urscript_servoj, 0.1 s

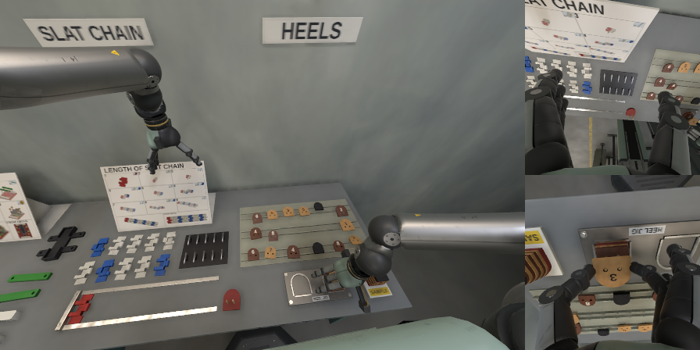R joints 77 73 -116 139 -62 -34 59, 281 -297 869, 7 2 -100, 3 100 2, 46, tips 0 -33 145, 23 79 145, 0 31 146, -23 79 145. L joints 121 21 -128 71 -75 36 -135, 640 221 1147, 0 0 -100, 0 -100 0, 126, tips 0 76 145, 23 -74 147, 0 -74 147, -23 -74 147. Torso joints 813. Base. Camera 137 -13 1543, 71 -10 -69, -14 -99 0
servoj([1.3380, 1.2799, -2.0162, 2.4228, -1.0786, -0.5926, 1.0324]) # right
rq_move(161) # right
set_thumb([0.000, -0.033, 0.145]) # right
set_index([0.023, 0.079, 0.145]) # right
set_middle([0.000, 0.031, 0.146]) # right
set_ring([-0.023, 0.079, 0.145]) # right
servoj([2.1183, 0.3599, -2.2380, 1.2428, -1.3118, 0.6237, -2.3497]) # left
rq_move(0) # left
set_thumb([0.000, 0.076, 0.145]) # left
set_index([0.023, -0.074, 0.147]) # left
set_middle([0.000, -0.074, 0.147]) # left
set_ring([-0.023, -0.074, 0.147]) # left
set_torso([0.813])
set_base([0.000, 0.000, 0.0000])

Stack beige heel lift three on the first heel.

servoj([1.3144, 1.2699, -2.0220, 2.4007, -1.0473, -0.6072, 1.0085]) # right
rq_move(191) # right
set_thumb([0.000, -0.017, 0.141]) # right
set_middle([0.000, 0.006, 0.139]) # right
set_base([0.000, 0.000, 0.0002])
